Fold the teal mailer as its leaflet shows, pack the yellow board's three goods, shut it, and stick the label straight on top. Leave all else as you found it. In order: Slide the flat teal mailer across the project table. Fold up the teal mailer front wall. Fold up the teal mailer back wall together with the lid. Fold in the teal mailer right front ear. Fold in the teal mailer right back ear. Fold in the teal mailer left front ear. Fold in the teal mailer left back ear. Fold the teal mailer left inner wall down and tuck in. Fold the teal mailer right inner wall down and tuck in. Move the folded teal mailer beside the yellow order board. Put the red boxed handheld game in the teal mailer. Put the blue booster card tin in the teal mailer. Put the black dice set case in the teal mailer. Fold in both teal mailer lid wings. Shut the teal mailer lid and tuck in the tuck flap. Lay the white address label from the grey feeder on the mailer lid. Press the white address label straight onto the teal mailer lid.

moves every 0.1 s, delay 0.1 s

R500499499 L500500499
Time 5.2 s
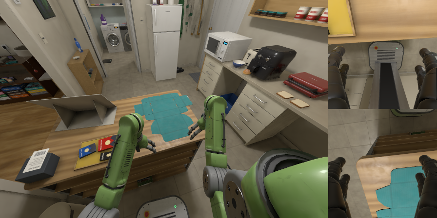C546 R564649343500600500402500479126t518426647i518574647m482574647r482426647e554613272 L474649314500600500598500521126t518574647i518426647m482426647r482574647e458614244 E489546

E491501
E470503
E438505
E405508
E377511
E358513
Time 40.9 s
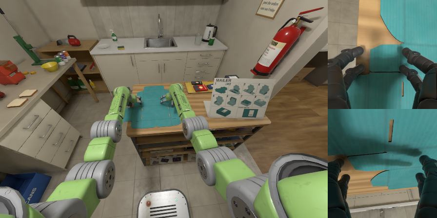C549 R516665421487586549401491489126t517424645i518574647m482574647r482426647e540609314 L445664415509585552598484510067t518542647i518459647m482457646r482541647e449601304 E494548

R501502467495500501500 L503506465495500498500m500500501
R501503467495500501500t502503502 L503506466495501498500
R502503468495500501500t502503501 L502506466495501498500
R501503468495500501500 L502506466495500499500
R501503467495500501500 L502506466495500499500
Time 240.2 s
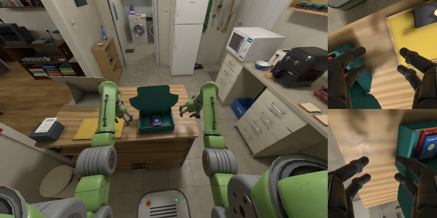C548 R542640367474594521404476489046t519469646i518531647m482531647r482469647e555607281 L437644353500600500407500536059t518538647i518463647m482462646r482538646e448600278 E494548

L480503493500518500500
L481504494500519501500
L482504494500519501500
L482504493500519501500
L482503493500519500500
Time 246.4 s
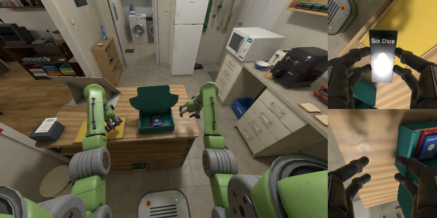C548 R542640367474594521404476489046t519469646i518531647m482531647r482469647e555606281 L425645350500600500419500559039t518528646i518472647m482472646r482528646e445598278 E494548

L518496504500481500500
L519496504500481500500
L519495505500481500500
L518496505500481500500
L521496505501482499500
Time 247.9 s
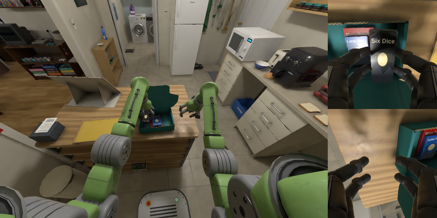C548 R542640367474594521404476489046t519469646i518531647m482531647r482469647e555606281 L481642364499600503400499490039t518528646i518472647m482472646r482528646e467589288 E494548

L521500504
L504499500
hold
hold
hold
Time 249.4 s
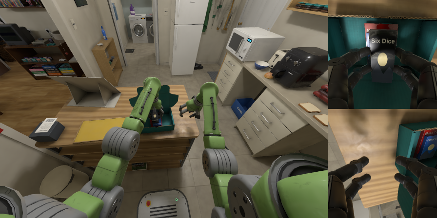C548 R542640367474594521404476489046t519469646i518531647m482531647r482469647e555606281 L490648368500600500401500487039t518528646i518472647m482472646r482528646e470589294 E494548

L500519499
L499518498
L499514498
L499511498t500489497i500516495m500515496r500486497
L500506499t500496499i500506499m500505499r500495499
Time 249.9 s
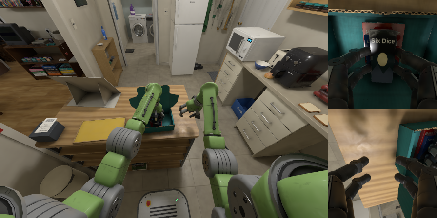C548 R542640367474594521404476489046t519469646i518531647m482531647r482469647e555606281 L490657368500600500401500487039t518528646i518472647m482472646r482528646e470594293 E494548

Lt500501500i500499500m500499500r500501500
Lt500501500i500499500m500499500r500501500
Lt500501500i500498500m500498500r500501500
Lt500502500i500498500m500498500r500502500
Lt500506500i500494500m500494500r500505500
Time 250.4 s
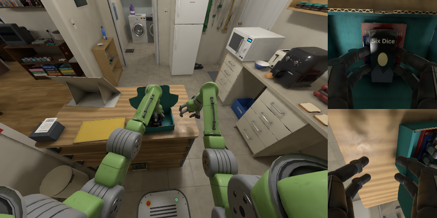C549 R542640367474594521404476489046t519469646i518531647m482531647r482469647e555606281 L491658368500600500401500487044t518530647i518470647m482470646r482530646e470594293 E494548

Lt500506500i500494500m500494500r500507500
Li500495500r500504500
hold
R499498499499500501500t500502500i500497500m500497500r500503500 L499497499
R500494503496504504500t500505500i500495500m500495500r500505500 L499483499
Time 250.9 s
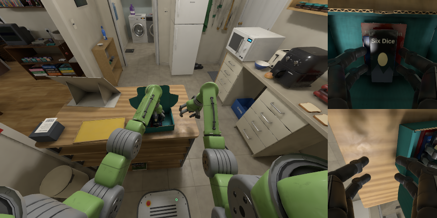C549 R542640367474594521404476489046t519469646i518531647m482531647r482469647e555606281 L491658368500600500401500487056t518536647i518464647m482464646r482536646e470594293 E494548

R501489507492509507500t500502500i500499500m500499500r500501500 L497468498500499499500t500497500i500503500m500503500r500498500
R501486508490511509500t500505499i500492498m500492498r500507498e506486523 L492464495501496498500t500491500i500509500m500508500r500492500
R501486508489511510500t500501500i500498500m500498500r500502500e507488524 L486469492501493497500t500498500i500503500m500503500r500497500
R501486508489511510500t500506499i500491498m500491498r500509498 L477477488500489496500t500494498i500510498m500510498r500490498
R500486508489512509500t500500501i500501501m500501501r500499501 L469483486500486494500t500496500i500504500m500503500r500497500
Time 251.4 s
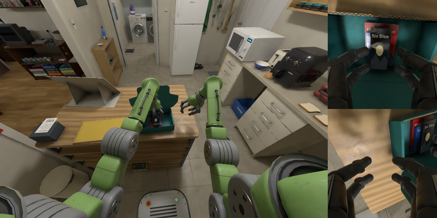C549 R542636371463592511408462510034t519474646i518525646m482525646r482475646e558600291 L487645366503600502402503480046t518531647i518469647m482469646r482531646e466588288 E494548

R500487507490512509500i500502501m500502501 L465488485500484492500i500504500m500504500r500496500
R500485507490511510500m500504501 L463488487500483491500t500500501r500500501
R501486507490511510500 L463489488500483490500t500494499i500510498m500510498r500490499
R501486508489511509500t500499500 L464489489500483490500t500499500i500501500m500501501r500499501
R501486508489511509500e509493518 L465489491499483491500t500496499i500505499m500504499r500496499
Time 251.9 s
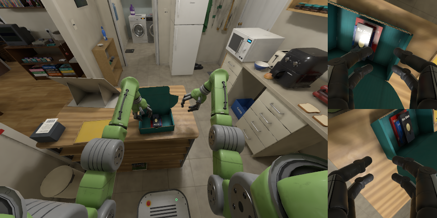C549 R542629375449586502420452537035t519474647i518526647m482526647r482474646e563589300 L469639360518598506414518453031t518525646i518478646m482478645r482523646e456591279 E494548

R501487508490511510500 L467489493498483491500t500502501i500496501m500496501r500503501
R501488508490512510500 L471488497496484490500
R500487508489512509500e509494514 L474488501495484490500i500496501r500503501
R497487507488511508500 L477487504494485490500
R494489508488510508500e505495515 L479487506493485490500
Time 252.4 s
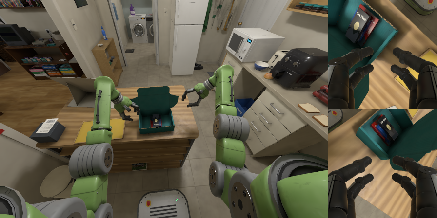C548 R542622380435576497439450562036t519474647i518526647m482526647r482474647e567586308 L454632359532594509436529428035t518526647i518475646m482475646r482525647e447589280 E494548

R491489508487509508500 L480486508493485490500
R489490507486509507500 L480487508493485490500
R488490507486509506500e501497516 L480487507493485490500
R487490507486509506500 L481487507493485490500
R487491507486508507500 L483487508493485490500
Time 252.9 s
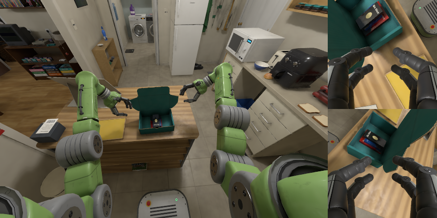C549 R537618385425566491457462582036t519474647i518526647m482526647r482474647e568582315 L444626363547588507464527411035t518526647i518475647m482474646r482525647e438584286 E494548

R487490507486509507500e500499514 L485488511493485491500
R488490507486509507500 L490489515492486492500
R488491506485509507500e500503512 L496490518490486492500
R488490507485509507500 L501491521489486492500
R488491507486509507500e499503510 L503492523489486492500
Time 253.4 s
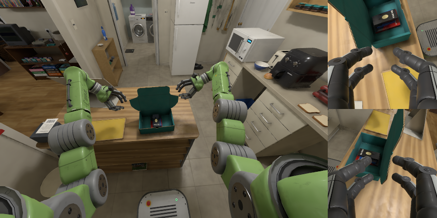C549 R530613389416553487475483595036t519474647i518526647m482526647r482474647e568581321 L439620371559580507493515401035t518526647i518475647m482474646r482526647e431579296 E494548

R488490507486509506500e499505509 L504492524490487492500
R488491505486508506500e498506508 L504493522490487493500
R492493502492505504500 L503495513494492496500
R497497499 L502497504
L501499499501499500500
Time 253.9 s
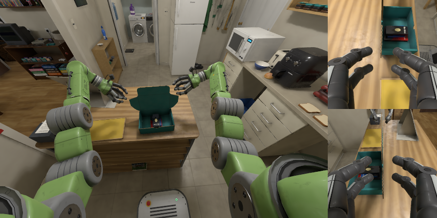C549 R524608392410543488487502599036t519474647i518526647m482526647r482474647e567581323 L441616381567574506512498401035t518526647i518474647m482474646r482526647e428573305 E494548

R500499497500500501500
hold
R500500498500500500500
hold
hold
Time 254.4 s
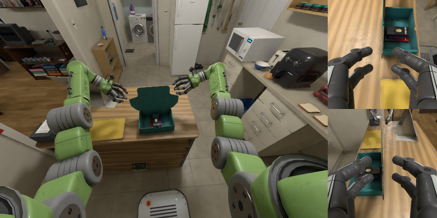C549 R524608392410542488487502599036t519474647i518526647m482526647r482474647e567582323 L441616382567574507513498401035t518526647i518474647m482474646r482526647e428574305 E494548

hold
hold
R500498497 L501498497
R500498496 L502498496
hold
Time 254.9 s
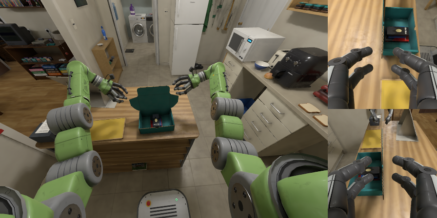C549 R524607392410542488487502599036t519474647i518526647m482526647r482474647e567582323 L441616381567574507513499401035t518526647i518474647m482474646r482526647e428574304 E494548

L501500498
hold
hold
R491499497e500498502 L507507499e503513502
R482499495 L514515499
R478499494 L518519499
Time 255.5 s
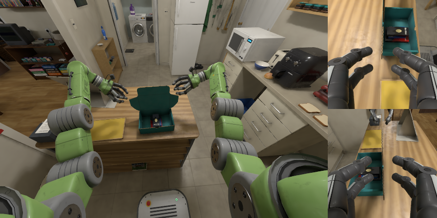C549 R522607392410542488487502599036t519474647i518526647m482526647r482474647e565581322 L443618382567574507513498401035t518526647i518474647m482474646r482526647e430578304 E494548

R478499495 L518517500
R478499495 L518519499
R480499495 L517518499
R488499496 L511511499
R496500498
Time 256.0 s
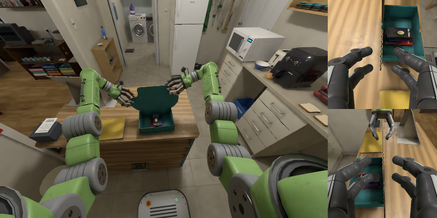C549 R511607390410542488487502599036t519474647i518526647m482526647r482474647e560585320 L452628382567574507513498401035t518526647i518474647m482474646r482526647e434585304 E494548

hold
Rt500503500i500497500m500497500r500503500 Lt500496500i500503500m500502500r500497500
Rt500506500i500495500m500495500r500505500 Lt500494500i500505500m500505500r500495500
Ri500495500m500495500 Lt500494500i500505500r500495500
Rt500505500i500495500m500495500r500505500 Lt500494500i500505500m500505500r500495500
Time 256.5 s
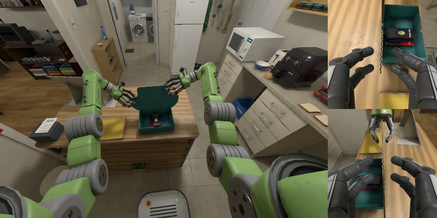C549 R510607390410542488487502599027t519479647i518522647m482522647r482478647e560585320 L452628382567574507513498401026t518521647i518478647m482478646r482522647e434585304 E494548

Rt500505500i500495500m500495500r500505500 Lt500494500i500505500m500504500r500495500
Rt500505500i500495500m500495500r500505500 Lt500494500i500505500m500504500r500495500
Rt500505500i500495500m500495500r500505500 Lt500494500i500505500m500504500r500495500
Rt500505500i500495500m500495500r500505500 Lt500494500i500505500m500504500r500495500
Rt500505500i500495500m500495500r500505500 Lt500494500i500505500m500504500r500495500
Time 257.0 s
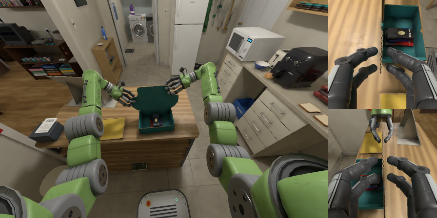C549 R511607390410542488487502599012t519486647i518515647m482515647r482485647e560585320 L452628382567574507513498401010t518511647i518485647m482484646r482515647e434585304 E494548

Rt500505500i500495500m500495500r500505500 Lt500494500i500505500m500505500r500495500
Rt500505500i500494500m500495500r500505500 Lt500495500i500505500m500505500r500495500
Rt500505500i500494500m500495500r500505500 Li500505500m500505500r500495500
Rt500505500i500494500m500495500r500505500 Lt500499499i500501500m500505500r500494500
Rt500501500i500499500m500499500r500505500 Lt500497498i500502499m500501499r500499499
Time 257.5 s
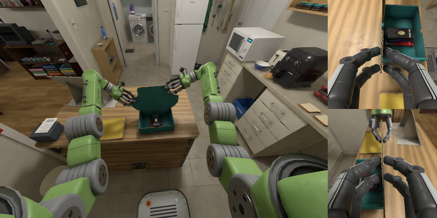C549 R511607390410542488487502599000t519493647i518509648m482509647r482492647e560585320 L452628382567574507513498401000t518507648i518490647m482490647r482507647e434585304 E494548

Rt500513493i500481490m500482491r500517491 Lt500484492i500520490m500518491r500482490
Rt500525484i500464476m500465477r500532478 Lt500472483i500536476m500534478r500467477
R500499497501500500500t500533475i500454461m500455462r500542464 Lt500465475i500545464m500543466r500459466
R501499495508500501500t500532477i500455462m500456464r500541466 Lm500542467r500460467
R502499492515500502500i500455463r500540467 Lt500467476
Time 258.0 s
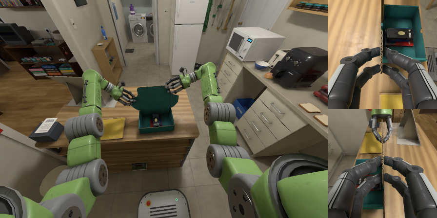C549 R510607389410542490487497599000t519495646i518507646m482507646r482495645e560586318 L453628382567574507513498401000t518504646i518492646m482492645r482504645e434585303 E494548

R502500490519500502500t500530478m500457465 Lr500461468
R502500490520500502500
R502501491520500503500
R502502492520499503500
R502502493520499502500
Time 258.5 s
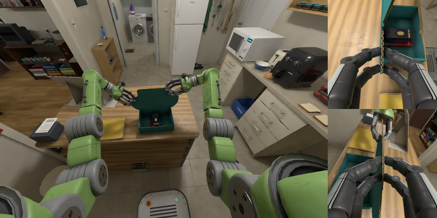C549 R511608386408539505489463592000t519496645i518508646m482506646r482494646e560600308 L452628382567574507512499401000t518504646i518492646m482492645r482504645e434586304 E494548

R502502493520499502500i500455463m500459466r500541466
R502503493520499502500
R502504492521499503500
R502504493521500503500
R502505494520500502500
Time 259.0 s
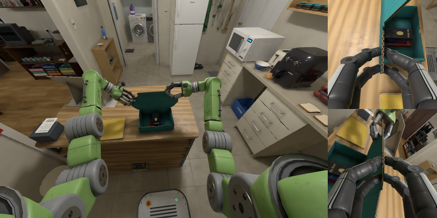C549 R511609383407531517491433574000t519496645i518508646m482506645r482494645e560611299 L452628382567574508512499401000t518504646i518492646m482492645r482504645e434586304 E494548

R502505494520499502500
R502506494521499502500
R502506495521500502500
R502506496520500502500
R502507496520500503500
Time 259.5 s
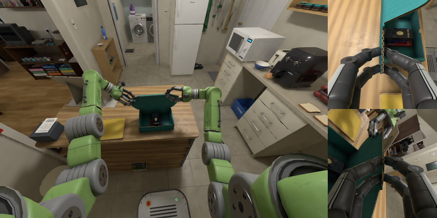C549 R511612381406520526494411546000t519496645i518508646m482506645r482494645e560620291 L453628383567574508512499401000t518504646i518492646m482492645r482504645e434586304 E494548

R502507496521500503500 Lr500461470
R501507497520500502500
R501507498520500502500
R502508498520500502500
R502508498520500502500
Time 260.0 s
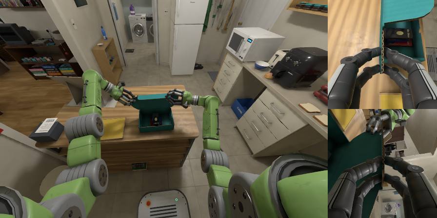C549 R511615381405505531499401512000t519496645i518508646m482506646r482494645e560627286 L452628383567574508513499401000t518504646i518492646m482492645r482504645e434586304 E494548

R502508499520500502500t499529480m500459467r500542466
R501508500520500502500
R501508500520500502500
R501508500520500502500
R501507501520500502500
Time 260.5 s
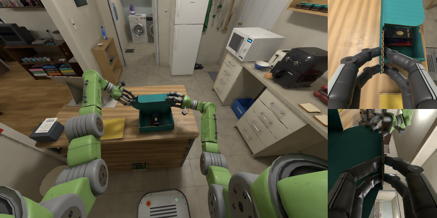C549 R511618381405490529503403477000t518496645i518508646m482506646r482494645e560631286 L452628383567574508513499401000t518504646i518492646m482492645r482504645e434586304 E494548

R501507502519500502500
R501504501512500501500
hold
hold
hold
R502497498493500499500i500455462
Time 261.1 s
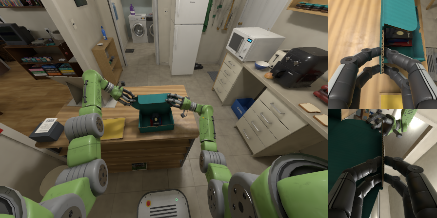C549 R511620381405483527505408460000t518496645i518508646m482506646r482494645e560631288 L452628383567574507513499401000t518504646i518492646m482492645r482504645e434586304 E494548

R502495497485500498500
R502493497482500498500
R501493497481500498500
R501493498481500498500
R501492498481500497500
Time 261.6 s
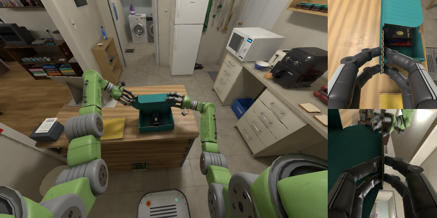C549 R511617381405494530502401487000t518496645i518507646m482506646r482494645e560630286 L452628383567574507513499401000t518504646i518492646m482492645r482504645e434586304 E494548

R501492499481500497500
R501492499481500498500t500523486i500463474m500467477r500534477
R501492499481500498500t500508496i500485493m500487494r500513494
R501492500481500498500t500499500i500500501m500501500r500500501
R501493501481500497500i500501500m500501500r500499500
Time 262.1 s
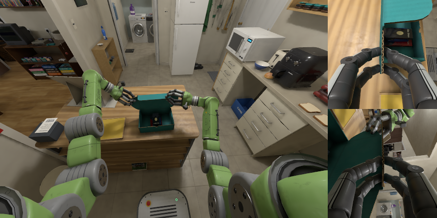C549 R511614381405509530498402521000t519494646i518508647m482507646r482493646e560625288 L452628382567574507513499401000t518504646i518492646m482492645r482504645e434586304 E494548

R500493501481500497500t500499499i500501499m500501499r500499499
R500493501483500498500t500499499i500501499m500501499r500499499
R502494501486500499500t500494499i500505499m500504499r500495499
R511496501490500499500t500488500i500511499m500512500r500488500
R520497502494500499500t500484501i500515500m500517500r500483501
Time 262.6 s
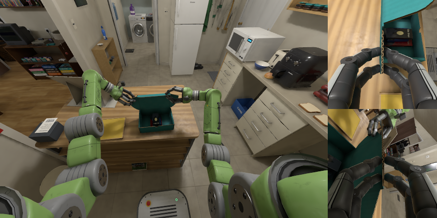C549 R512612382405521525494413549007t519489645i518513646m482511646r482489645e561620293 L452628382567574507513499401000t518504646i518492646m482492645r482504645e434585304 E494548

R525498502496500499500t500487501m500513501r500487501
R525498503495500498500t500493501
R523498504491501496500 Lt500467475i500544463r500462470
R519498504487503494500
R518498504485503492500
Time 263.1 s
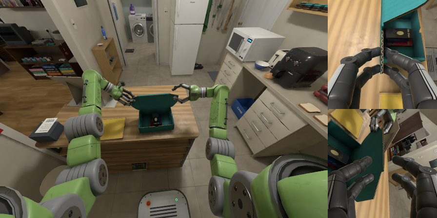C549 R524611384407528523491421560036t519474647i518526647m482526647r482475646e566614297 L452628382567574507513498401000t518504646i518492646m482492645r482504645e434585304 E494548

R517499504485503491500
R517498505485503491500
R517499505484504492500
R517499505484504492500
R515499505484503491500
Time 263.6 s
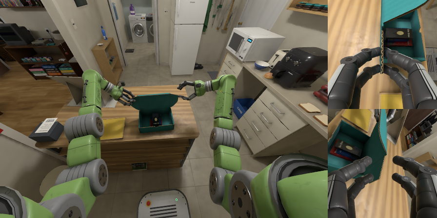C549 R534612387414547518485443581036t519474647i518526647m482526647r482474646e569603305 L452628382567574507513498401000t518504646i518492646m482492645r482504645e434585304 E494548

R511499505484503491500
R506501505484503491500
R501502505484504491500
R497502505484504491500
R495503505485503491500
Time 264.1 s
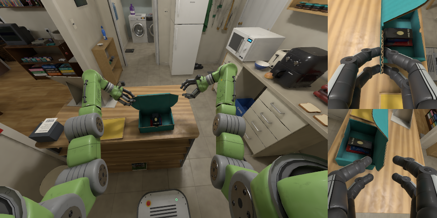C549 R538613390423564506484472595036t519474647i518526647m482526647r482474646e569589314 L452628382567574507513498401000t518504646i518492646m482492645r482504645e434585304 E494548

R495503505485503492500
R495503504485504492500e493477521
R494504504485504492500e493481519
R490509500491502494500e491497513 Le499499502
R485514497
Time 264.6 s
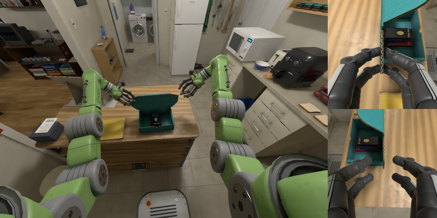C549 R535616393433573490487501599036t519474647i518526647m482526647r482474646e565579322 L452628382567574507513498401000t518504646i518492646m482492645r482504645e434585303 E494548

R483519495
R483518496 Lr500462471
R483518496
R484517496
R490511496
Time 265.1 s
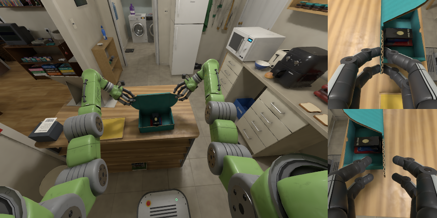C549 R526625392434574490487502599036t519474647i518526647m482526647r482474646e560587321 L452627382567574507513498401000t518504646i518492646m482492645r482504645e434584304 E494548

hold
hold
Rt500503500i500497500m500497500r500502500
Rt500505500i500495500m500495500r500505500
Rt500505500i500495500m500495500
Rt500505500i500495500m500495500r500505500
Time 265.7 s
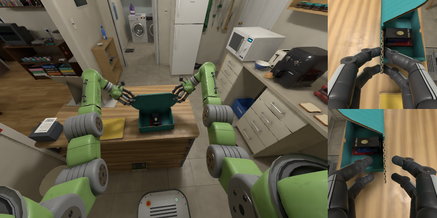C549 R525627391434574490487502599029t519478647i518523647m482523647r482477646e560588320 L452627382567574507513498401000t518504646i518492646m482492645r482504645e434584304 E494548

Rt500505500i500495500m500495500r500505500
Rt500505500i500495500m500495500r500505500
Rt500505500i500495500m500495500r500505500
Rt500505500i500495500m500495500r500505500
Rt500505500i500495500m500495500r500505500
